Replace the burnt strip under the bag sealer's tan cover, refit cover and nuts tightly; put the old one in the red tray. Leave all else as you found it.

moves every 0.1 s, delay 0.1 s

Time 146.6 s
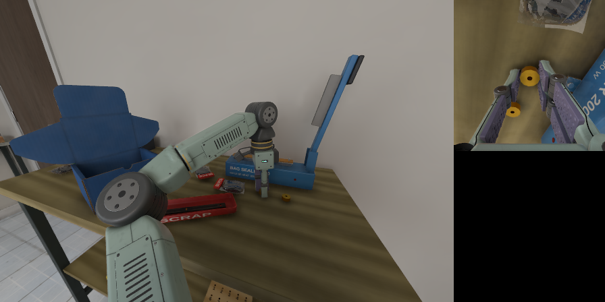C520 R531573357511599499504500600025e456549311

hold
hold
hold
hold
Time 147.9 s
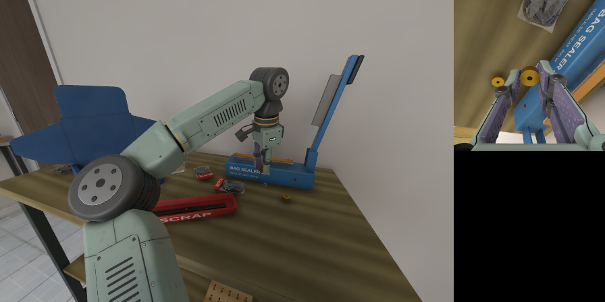C520 R530551360509597524475479594024e457535302

R486482528505482497500e508499506
R482491537501482496500e511502509
R478498542497482496500e515503512
R477501544494482496500e521503516
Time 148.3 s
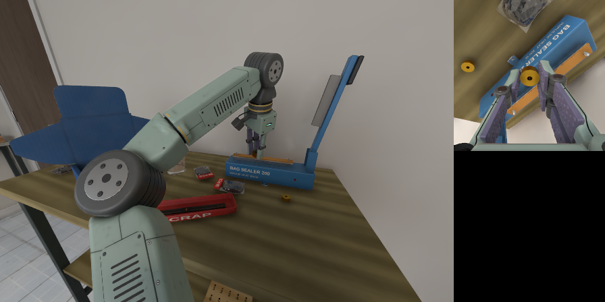C520 R524543371506594533451474583024e461534303

R478501541493482496500e526502518
R479502539492483496500e533503519
R481504535491484496500
R487508527490486496500
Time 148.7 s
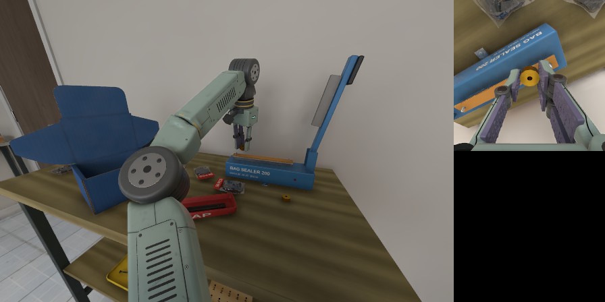C520 R514543389505597522428489569024e476535313

R492511519491488496500
R496509510495493498500
hold
R500500500500500500500
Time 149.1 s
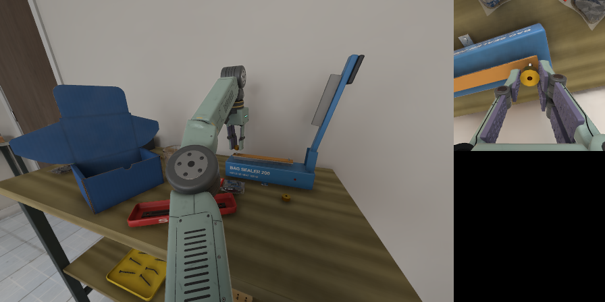C520 R511547396508599513419499558024e485537317

hold
hold
R500504500499500501500
R500507500498500501500
